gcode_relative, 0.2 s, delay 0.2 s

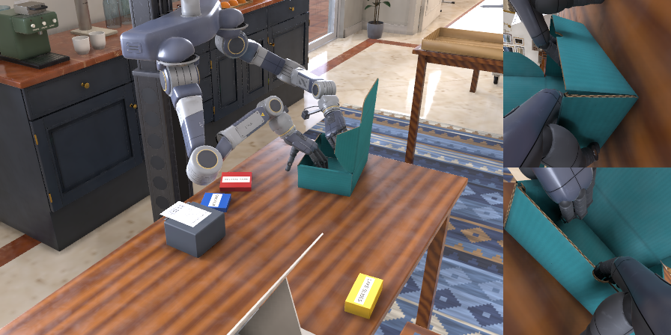R 453 -107 775, 3 -6 -100, 99 12 2, 96, tips 15 -12 123, 21 106 124, 4 107 125, -12 107 122, -28 104 102. L 555 36 786, 61 -5 -79, 2 100 -4, 21, tips 16 -33 122, 20 -69 125, 3 -68 126, -12 -65 121, -28 -63 109. Base. Camera 820 -1569 1596, -31 82 -48, 94 34 -3

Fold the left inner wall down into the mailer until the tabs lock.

T1 G91 G1 X0.0 Y0.0 Z0.0 A0.0 B0.0 C0.0 S88.4
T2 G91 G1 X0.0 Y0.0 Z0.0 A0.0 B0.0 C0.0 S0.0
T2 M100 (thumb) -0.5 -3.7 -1.3
T2 M100 (index) 0.0 3.2 -1.0
T2 M100 (middle) 0.0 2.7 -1.2
T2 M100 (little) 0.5 1.0 0.0
